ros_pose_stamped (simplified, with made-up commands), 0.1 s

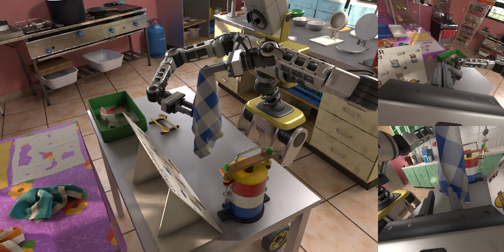R 393 -52 166, -37 93 -9, 93 37 0, 33. L 394 64 381, 66 -68 -31, -71 -70 0, 2. Base. Camera 920 800 757, -43 -71 -56, -84 53 -4
right_pose: {position: {x: 0.3932, y: -0.0520, z: 0.1658}, orientation: {x: -0.414, y: -0.612, z: -0.379, w: 0.558}}
right_gripper: {position: 0.0329}
left_pose: {position: {x: 0.3939, y: 0.0639, z: 0.3810}, orientation: {x: 0.747, y: -0.313, z: 0.540, w: 0.228}}
left_gripper: {position: 0.0017}
base: {forward: 0.0000, left: 0.0000, turn_left: 0.000}

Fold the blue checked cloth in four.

right_pose: {position: {x: 0.3871, y: -0.0338, z: 0.1638}, orientation: {x: -0.406, y: -0.617, z: -0.372, w: 0.562}}
right_gripper: {position: 0.0289}
left_pose: {position: {x: 0.3936, y: 0.0639, z: 0.3808}, orientation: {x: 0.747, y: -0.313, z: 0.540, w: 0.228}}
left_gripper: {position: 0.0000}
